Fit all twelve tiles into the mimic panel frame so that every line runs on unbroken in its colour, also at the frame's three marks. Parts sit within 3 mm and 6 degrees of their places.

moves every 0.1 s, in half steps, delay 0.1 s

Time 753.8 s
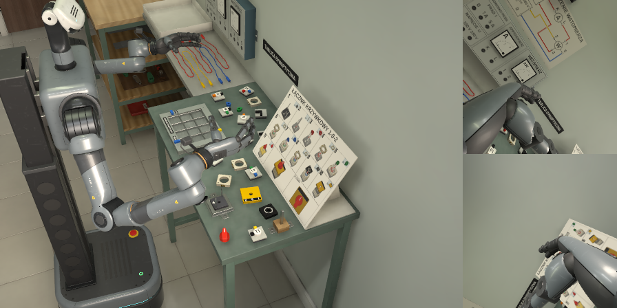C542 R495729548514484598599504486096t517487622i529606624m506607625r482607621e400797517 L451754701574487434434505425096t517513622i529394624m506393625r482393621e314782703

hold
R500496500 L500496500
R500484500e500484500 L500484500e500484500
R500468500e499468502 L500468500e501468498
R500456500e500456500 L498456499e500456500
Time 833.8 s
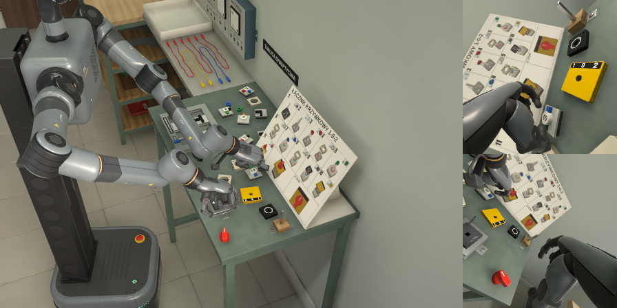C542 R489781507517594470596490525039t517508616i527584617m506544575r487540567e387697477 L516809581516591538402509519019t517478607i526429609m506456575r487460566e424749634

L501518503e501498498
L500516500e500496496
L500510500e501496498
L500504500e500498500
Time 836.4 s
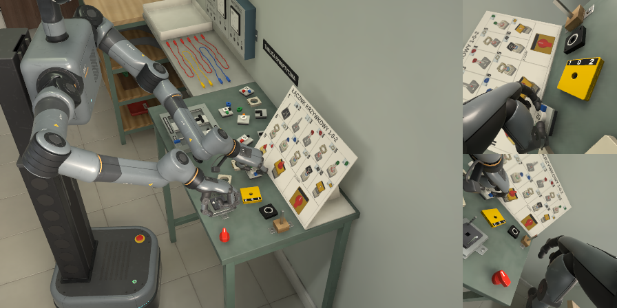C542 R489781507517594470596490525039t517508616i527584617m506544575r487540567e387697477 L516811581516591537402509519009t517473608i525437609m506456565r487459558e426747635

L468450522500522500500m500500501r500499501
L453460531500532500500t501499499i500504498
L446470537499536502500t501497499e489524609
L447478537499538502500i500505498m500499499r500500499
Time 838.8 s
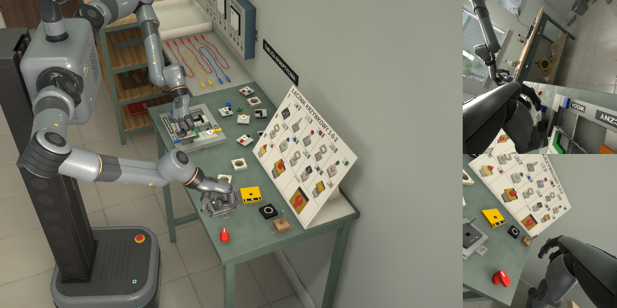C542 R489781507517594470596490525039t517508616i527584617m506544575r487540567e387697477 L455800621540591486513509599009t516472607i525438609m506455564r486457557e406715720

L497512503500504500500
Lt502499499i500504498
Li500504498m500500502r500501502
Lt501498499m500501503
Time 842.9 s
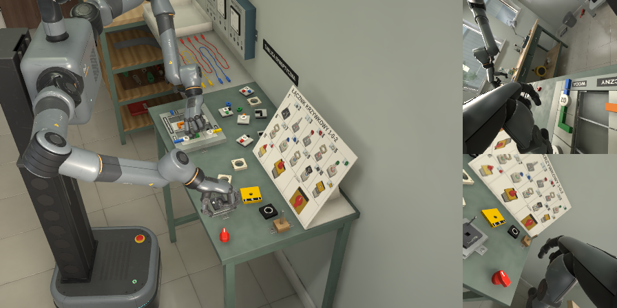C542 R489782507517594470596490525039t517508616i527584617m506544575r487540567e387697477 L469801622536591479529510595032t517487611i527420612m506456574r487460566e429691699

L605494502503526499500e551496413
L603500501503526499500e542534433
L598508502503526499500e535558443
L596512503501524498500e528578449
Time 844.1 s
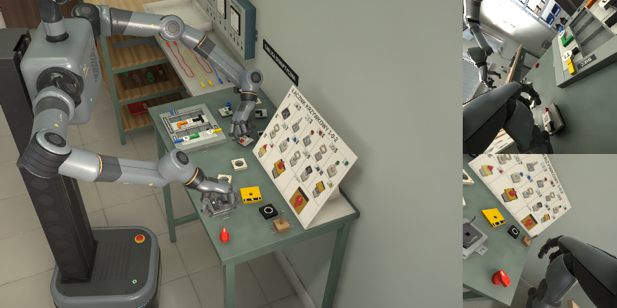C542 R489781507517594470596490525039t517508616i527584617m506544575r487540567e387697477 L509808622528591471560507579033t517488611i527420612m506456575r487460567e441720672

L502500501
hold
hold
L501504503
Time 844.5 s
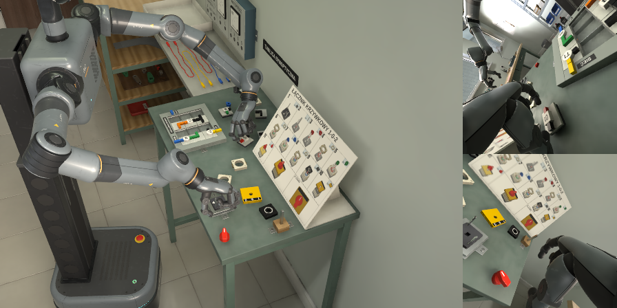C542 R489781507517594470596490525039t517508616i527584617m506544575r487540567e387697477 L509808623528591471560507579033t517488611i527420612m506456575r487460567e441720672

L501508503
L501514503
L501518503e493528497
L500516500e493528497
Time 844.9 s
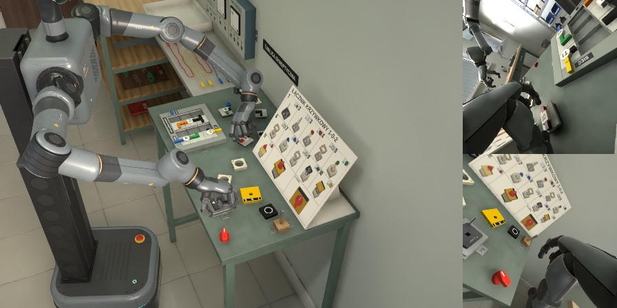C542 R489781507517594470596490525039t517508616i527584617m506544575r487540567e387697477 L509810623528591471560507579033t517488611i527420612m506456575r487460567e440722671

L500512500e493520497
hold
hold
L500498500t500500499i500500499
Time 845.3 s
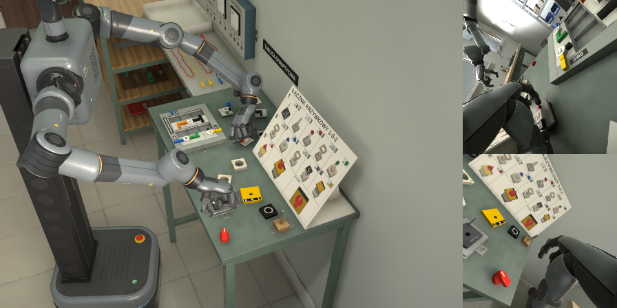C542 R489781507517594470596490525039t517508616i527584617m506544575r487540567e387697477 L509812623528591471560507579033t517488611i527420612m506456575r487460567e439727670

Lt500495496i500505497
hold
Lt500495497
Lt500496499i500503499
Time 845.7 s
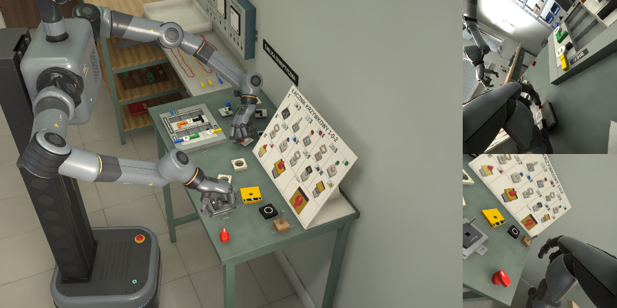C542 R489781507517594470596490525039t517508616i527584617m506544575r487540567e387697477 L509812623528591471560507579027t517484608i527424610m506456575r487460567e439727671

Li500501499
Lt501494499i500504498m500500498r500500498
Lt501492499i500506498m500500497r500500497
hold
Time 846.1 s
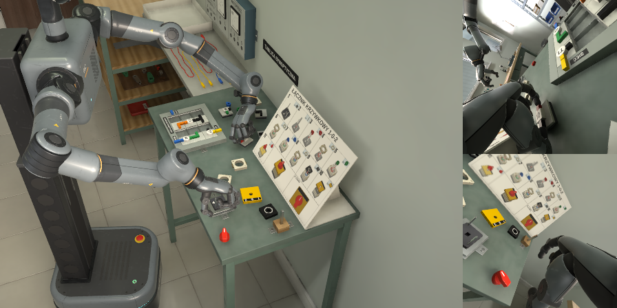C542 R489781507517594470596490525039t517508616i527584617m506544575r487540567e387697477 L509812623528591471560507579026t517483608i527424609m506456575r487460566e439727671

Lm500500497r500500497
Lm500500497r500500497
Lm500500497
Lm500500497r500500497
hold
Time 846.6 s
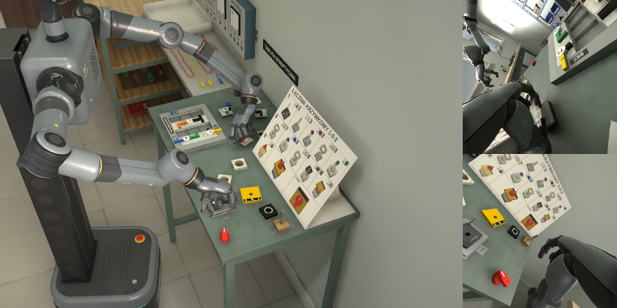C542 R489781507517594470596490525039t517508616i527584617m506544575r487540567e387697477 L509812623528591471560507579025t517481608i527424609m506456569r487460561e439727671

L500494500m500500497r500500497
L500484500
L494468504m500500497r500499498e501468531
L484454510
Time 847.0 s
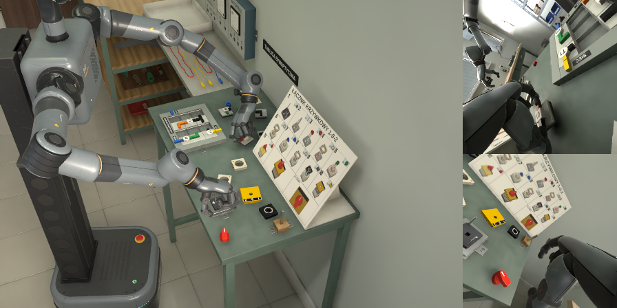C542 R489781507517594470596490525039t517508616i527584617m506544575r487540567e387697477 L509810623528591471560507580025t517481608i527424609m506456566r487460558e439725671

L464446525500502500500
L437448541500504500500m500499498r500499499
L417460552498506499500
L408472556497508501500
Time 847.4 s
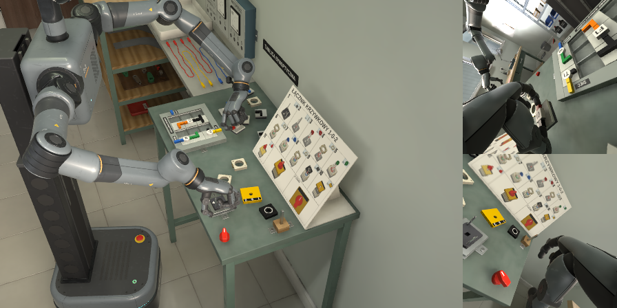C542 R489782507517594470596490525039t517508616i527584617m506544575r487540567e387697477 L497798631529591470562506578025t517481608i527424609m506455563r487458557e435707692

L407482558499512502500
L407490558499516502500
L406498560499518502500
L406502560499520502500
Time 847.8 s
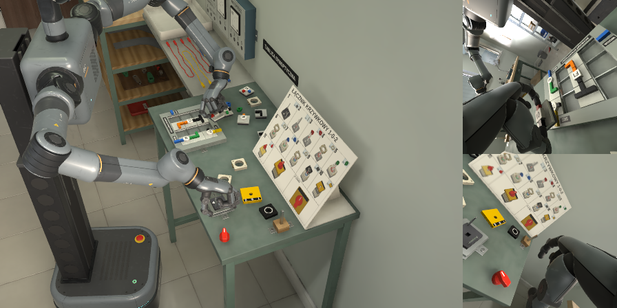C542 R489781507517594470596490525039t517508616i527584617m506544575r487540567e387697477 L477795643526591467570506571025t517481608i527424609m506455563r487458557e424699707

L408508561499524502500
L408516561499528502500e452504542
L418524554499526502500e457512535
L432528546499522502500e472514522
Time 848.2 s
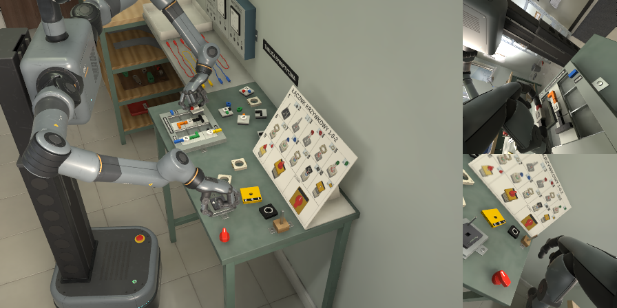C542 R489781507517594470596490525039t517508616i527584617m506544575r487540567e387697477 L459797654520590463580506559025t517481608i527424609m506455563r487458557e415697714

L454528532501516503500
L477526516501510503500
L491518505
L497508503
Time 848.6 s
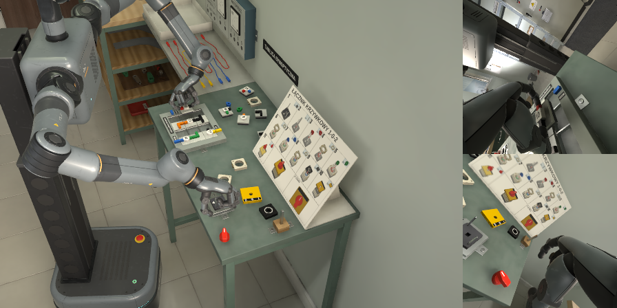C542 R489781507517594470596490525039t517508616i527584617m506544575r487540567e387697477 L451803659516590460586507551025t517481608i527424609m506455563r487458557e411700717

hold
hold
L500502500
L500508500501502498500
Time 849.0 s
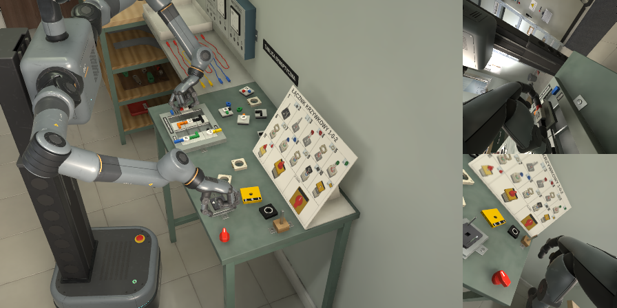C542 R489781507517594470596490525039t517508616i527584617m506544575r487540567e387697477 L451803660515591461586507551025t517481608i527424609m506455563r487458557e412700717

L498514499
L498516499
L500518500
L500518500
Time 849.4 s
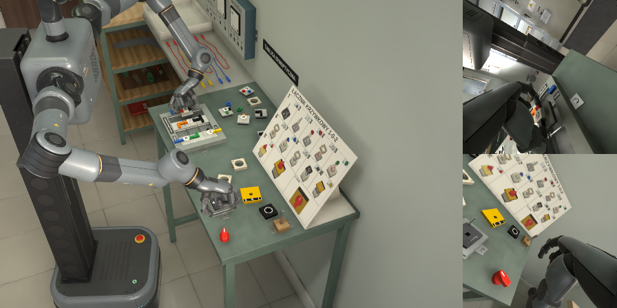C542 R489781507517594470596490525039t517508616i527584617m506544575r487540567e387697477 L450806659516591461586506550025t517481608i527424609m506455563r487458557e412702717

L500516500
L500514500
L500512500
L500512500
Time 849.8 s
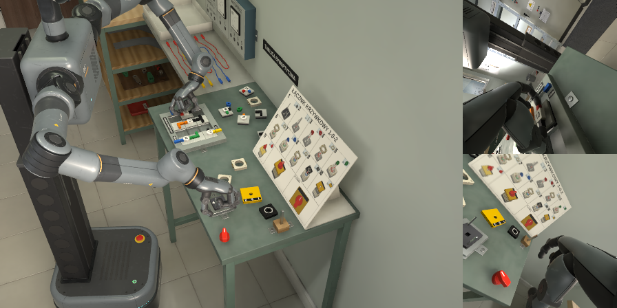C542 R489781507517594470596490525039t517508616i527584617m506544575r487540567e387697477 L450810660516591461586507550025t517481608i527424609m506455563r487458557e414704716

L500512500
L500508500
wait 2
Lt501497499i500503499
L500500500t500499500i500501500
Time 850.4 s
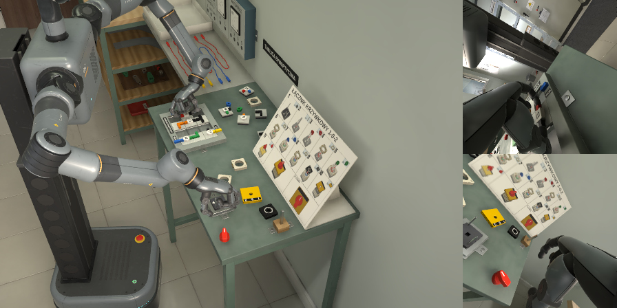C542 R489781507517594470596490525039t517508616i527584617m506544575r487540567e387697477 L450812660516591461586506550026t517482608i527423609m506455563r487458557e414705715

Lt500501500i500499500
Lt500502500i500498500
Lt500502500i500498502
Lt500502501
Li500499502
Lt500502501i500499500m500501505r500501504
L500498500i500500499m500500506r500501505
Lm500500506r500501505
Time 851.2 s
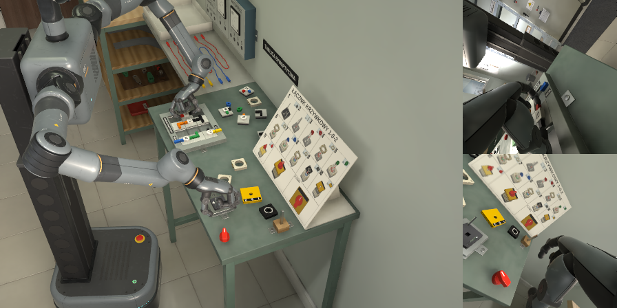C542 R489781507517594470596490525039t517508616i527584617m506544575r487540567e387697477 L451812660516591461586506550030t517485609i527421611m506456565r487459558e414705716

L500490500m500500506r500501506
L500480500m500500505r500501505
L508470502500496500500t501495498i500506499m500501505r500500504
L523460502499486502500t501489498i499511499r500500502
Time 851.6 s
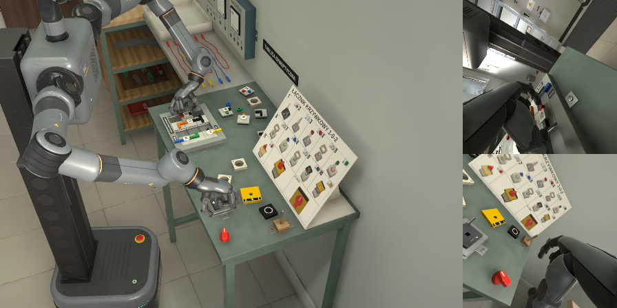C542 R489781507517594470596490525039t517508616i527584617m506544575r487540567e387697477 L451809660516591461586506550031t517486609i527421610m506456573r487460565e414704716

L542458504499476502500t500489499i499511499
L559466505499468502500t500490500i499511500
L568478505498464504500t500493500i500505500
L573486505498462504500t500498500i500501500e510502493
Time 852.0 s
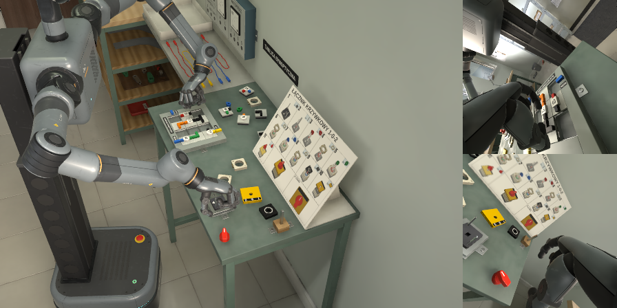C542 R489781507517594470596490525039t517508616i527584617m506544575r487540567e387697477 L461801661522591464575508566012t517474608i526434609m506457575r487460567e412701717

L573490505499462502500t500504499i500502499m500500499r500500499e513502491
L572492507498462499500t500505500i500502500m500499500r500500501
L570494506497462501500t500498500i500502500r500500501
L570496506497462501500t500497500m500500501
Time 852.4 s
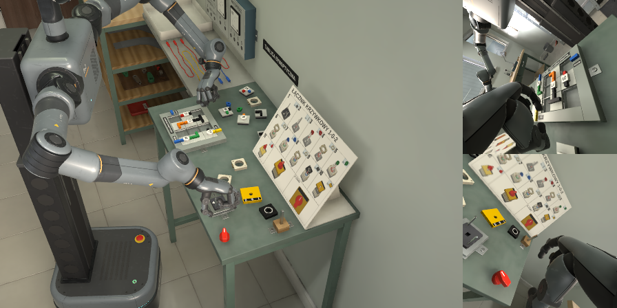C542 R489782507517594470596490525039t517508616i527584617m506544575r487540567e387697477 L478799662530591470553510584012t517476607i525437609m506456574r487460567e414702716

L573496505497462501500t500496500
L571500504497462501500t500500499i500502500r500500499
L571502504498460499500t500498499i499504499m500500498r500500498
L571504504500462500500t500501500i500501500m500500499r500500499
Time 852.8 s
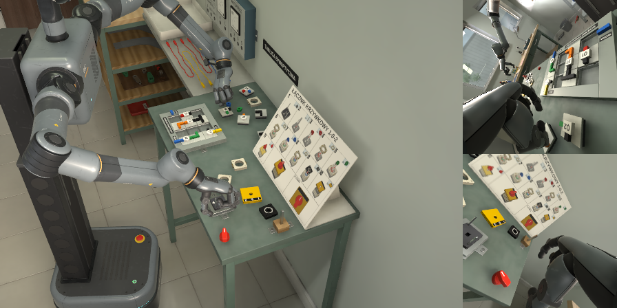C542 R489781507517594470596490525039t517508616i527584617m506544575r487540567e387697477 L493798663536591478526513596008t517472607i525438609m506456575r487460567e417706714

L570504506498462499500t500499501i500498501
L573508505498462499500i500497501m500500501r500500501
L573510505498462499500
L573516505498460499500t500499500
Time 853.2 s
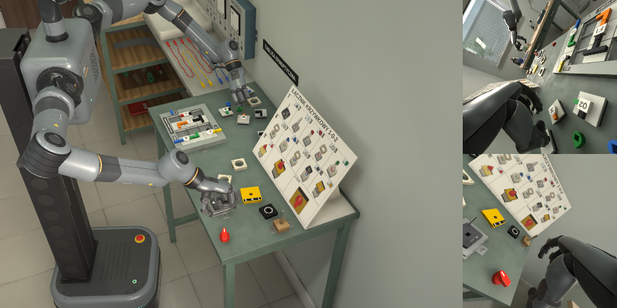C542 R489781507517594470596490525039t517508616i527584617m506544575r487540567e387697477 L511800665540591489494515599008t517471608i525437609m506456575r487460567e422712709

L566522504498464499500e522528473
L554526503498470499500
L537528502499480497500
L517528501501490498500
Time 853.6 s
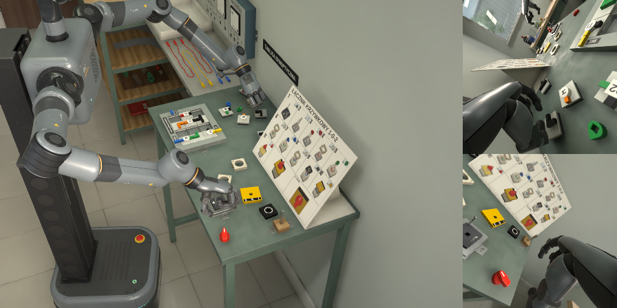C542 R489781507517594470596490525039t517508616i527584617m506544575r487540567e387697477 L523805666542591496473517595007t517471608i525437609m506456575r487460567e426718703

L504520502
hold
hold
hold
hold
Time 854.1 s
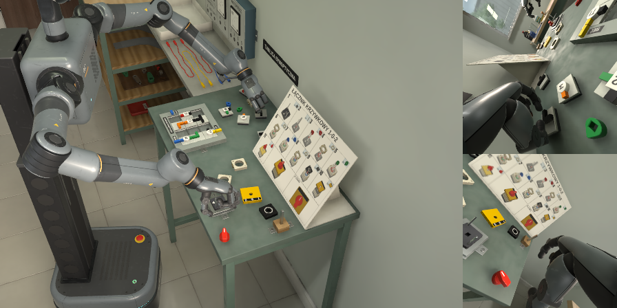C542 R489781507517594470596490525039t517508616i527584617m506544575r487540567e387697477 L524808666542591497471516594007t517471608i525437609m506456575r487460567e426721702

L500504500
L500510500
L500516500
L500520500
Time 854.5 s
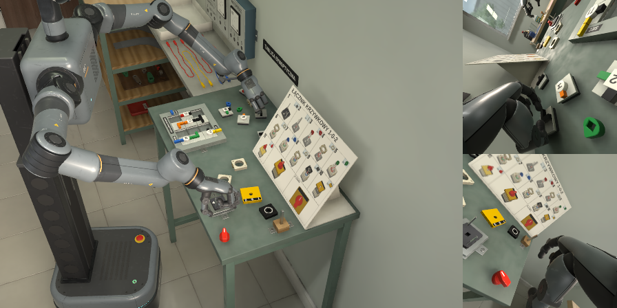C542 R489781507517594470596490525039t517508616i527584617m506544575r487540567e387697477 L524809666542591497471516594007t517471608i525437609m506456575r487460567e426721702

L500516500
L500510500
L500506500
hold
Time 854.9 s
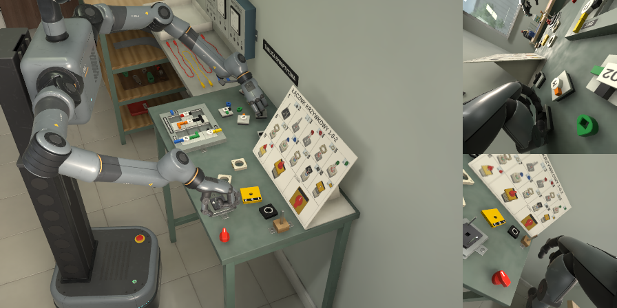C542 R489781507517594470596490525039t517508616i527584617m506544575r487540567e387697477 L524812666542591497471516594007t517470607i525437609m506456575r487460567e426724700

hold
Lt501498500i500503499
Lt500496500i499505499
hold
Li499505500
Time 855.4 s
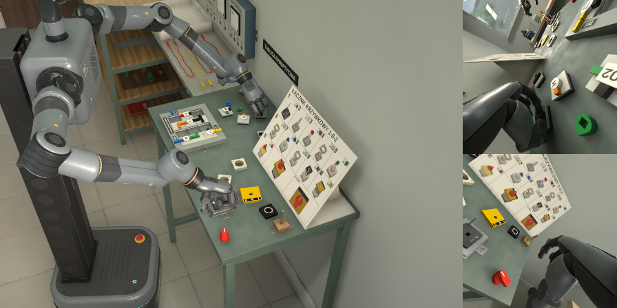C542 R489781507517594470596490525039t517508616i527584617m506544575r487540567e387697477 L524812666542591498471516594003t517468607i525440608m506456575r487460567e426724700

Lt501498501i500504501
Li500499500
Lt500497500
Lt501500499i500502499
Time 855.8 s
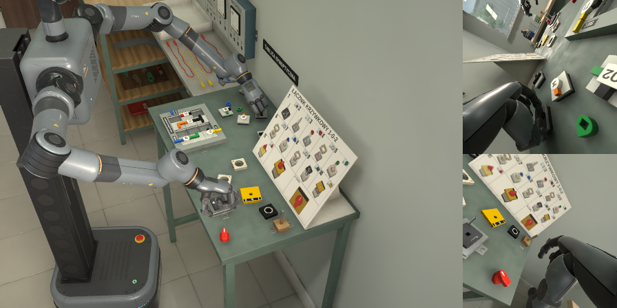C542 R489781507517594470596490525039t517508616i527584617m506544575r487540567e387697477 L524812666542591497471516594000t517465608i525442609m506456575r487460567e426724700

Lt501499499i500505499m500500498r500500498
Lt501497498i499508497m500500497r500500497
Lt501496498
Lt501494498m500500497r500500497
Lt501496499i500503499m500500497r500500497
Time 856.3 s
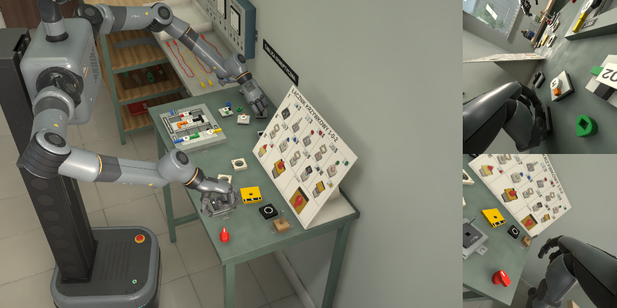C542 R489781507517594470596490525039t517508616i527584617m506544575r487540567e387697477 L524812666542591497471516594000t517465607i525444608m506456572r487460564e426724700

Lt501497499m500500497
Lm500500497r500500497
L500500500t501496498i500505498m500500497r500500497
L500492500t501495498m500500497
L499480502t501496498m500500497r500499498
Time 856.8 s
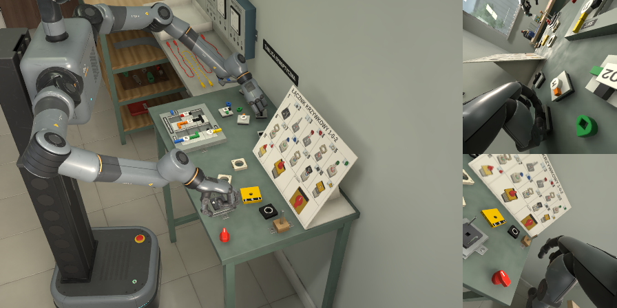C542 R489781507517594470596490525039t517508616i527584617m506544575r487540567e387697477 L524812666542591497471516594000t517465607i525444609m506456568r487460560e426724700

L493462501t501498499i500503499
L479448502500498500500i500502499r500498499
L450446499500492500500m500500501r500499501
L419454498500486500500t500498499
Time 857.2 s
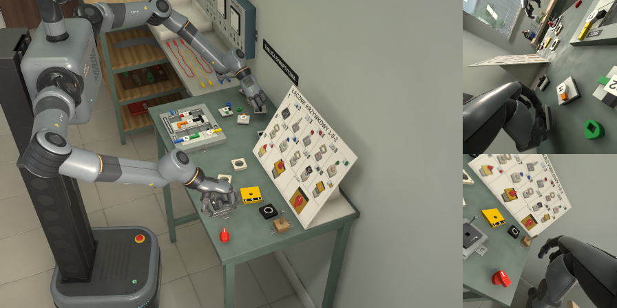C542 R489781507517594470596490525039t517508616i527584617m506544575r487540567e387697477 L522805666542591498471516594000t517466607i525445609m506456565r487459558e424718705

L402466497500484500500m500500502
L397474494498484499500t501497499i500503498m500500501
L397486494498486499500t501496499m500499499r500500499
L397492494499486502500i500504498m500499498
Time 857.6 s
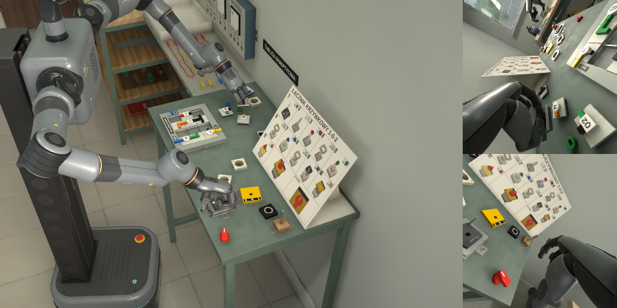C542 R489781507517594470596490525039t517508616i527584617m506544575r487540567e387697477 L500797666543590504458516590000t517466607i525445609m506456567r487458559e401711723

L397498494499484502500t501495498r500499498
L397502494500484500500i500505497m500500498
L396508496500484500500t501495498
L400514498500484500500t501494498i500506497r500500499
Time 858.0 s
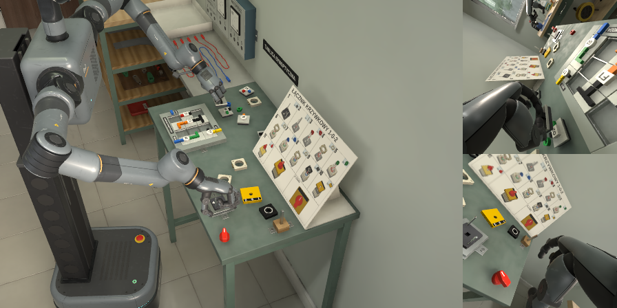C542 R489781507517594470596490525039t517508616i527584617m506544575r487540567e387697477 L480796665542590508449516585000t517465607i525444609m506455565r486457557e386714728

L415522498500486500500
L435526498500488500500
L461526498
L483524499499498502500t501496498i500504498
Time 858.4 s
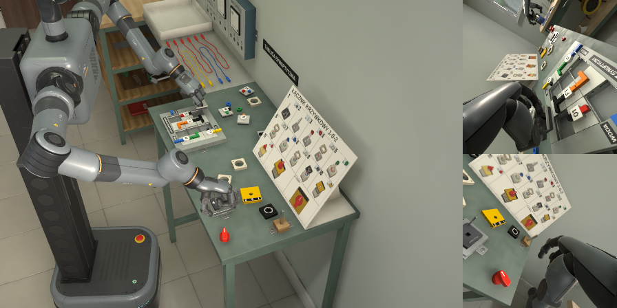C542 R489781507517594470596490525039t517508616i527584617m506544575r487540567e387697477 L462800665541590513440516579000t517465607i525445609m506455564r486457557e369719730

L494514499t501498499i500503499m500500501r500500501
Lm500500502r500501502
L500500500m500500503
Lt500497499i500503498r500501502
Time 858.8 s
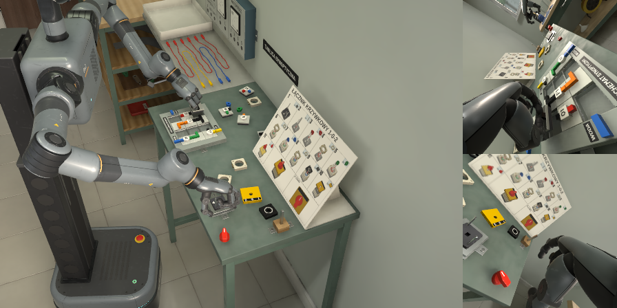C542 R489781507517594470596490525039t517508616i527584617m506544575r487540567e387697477 L459803665540591513440516578000t517465607i525445609m506455565r486457557e367722730

hold
L501506498497500492500
L500512500496500485500
L497518503499498488500t501497499r500500501
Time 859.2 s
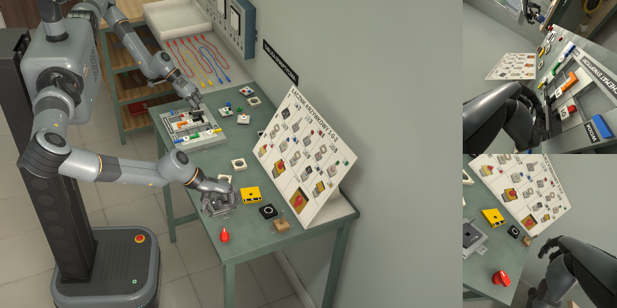C542 R489782507517594470596490525039t517508616i527584617m506544575r487540567e387697477 L460804665544589512440519578000t516465607i525445609m506455567r487458559e362727728

L497518501m500501501
L500518500
L503516499
L501512498
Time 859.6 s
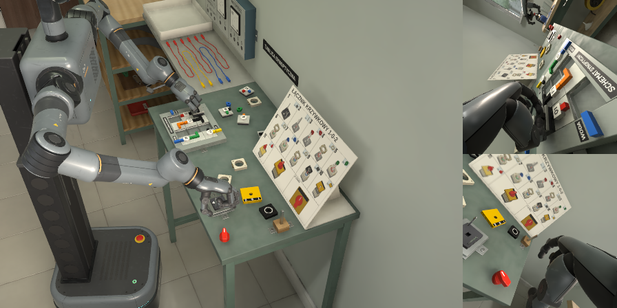C542 R489781507517594470596490525039t517508616i527584617m506544575r487540567e387697477 L459807665547587512440521577000t516465607i525445609m506456567r487458560e360732727

L500508500
L499508502
L500506500
L500508500
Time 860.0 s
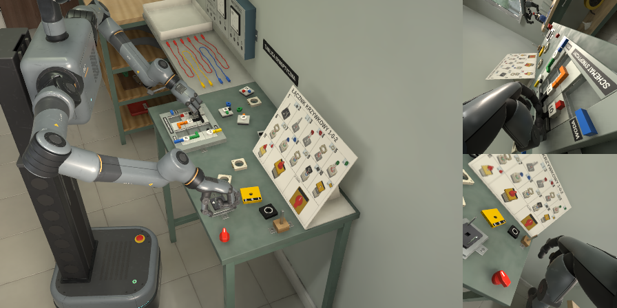C542 R489781507517594470596490525039t517508616i527584617m506544575r487540567e387697477 L459810665547587512440521577000t516465607i525445609m506456568r487458560e360734726

L502510501
L502508501
Li500503498m500500499r500500499
Lt501496499i500504498m500499498
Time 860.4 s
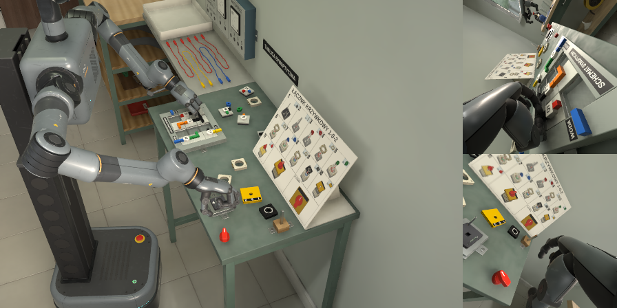C542 R489781507517594470596490525039t517508616i527584617m506544575r487540567e387697477 L459811665547587512440521577000t516465607i525445609m506456568r487458560e359735726

Li500505498r500499498
Lt502495498i500506497m500499498r500499498
L504496502m500500498r500499498
L504488502m500500498e507484508
L502480501i500505497r500500499e509478509
L500476500t501497499i500503498e507476508
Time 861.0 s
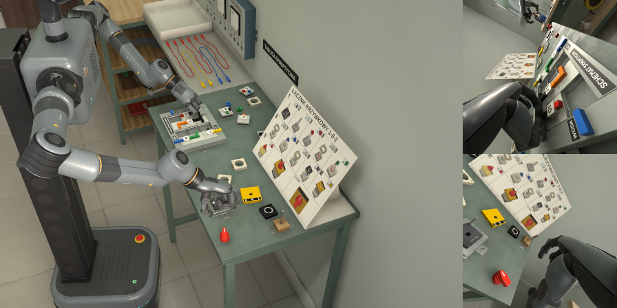C542 R489781507517594470596490525039t517508616i527584617m506544575r487540567e387697477 L459810665547587512440521577000t516465607i525445609m506455564r486457557e360734726

L500478500i500503499m500500501r500501501
L498482499m500500502r500501502
L498488499m500500503
Li500503498r500500502
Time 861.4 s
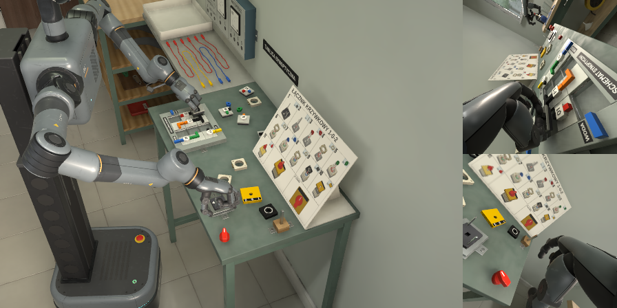C542 R489781507517594470596490525039t517508616i527584617m506544575r487540567e387697477 L459805665547587512440521578000t517466607i525445609m506455565r487458558e361729728

hold
hold
L500500500497502505500
L499502502495502511500
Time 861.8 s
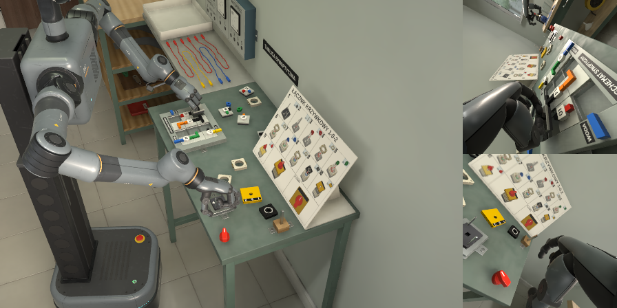C542 R489781507517594470596490525039t517508616i527584617m506544575r487540567e387697477 L459805665547587512440521577000t517466607i525445609m506455567r487458560e361729728

L501508503
L502516501
L498518499
L498514499
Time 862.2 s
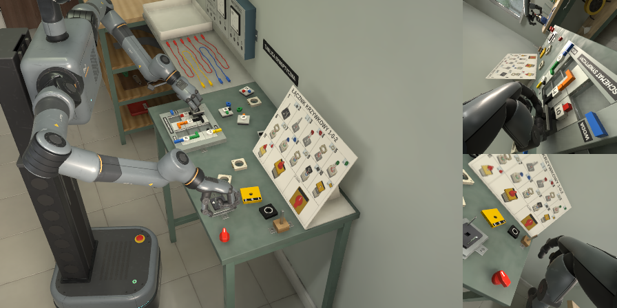C542 R489781507517594470596490525039t517508616i527584617m506544575r487540567e387697477 L459807665543590510440520578000t517466607i525445609m506455567r487458560e364727728

L500512500
L500510500
L502508501
L500506500
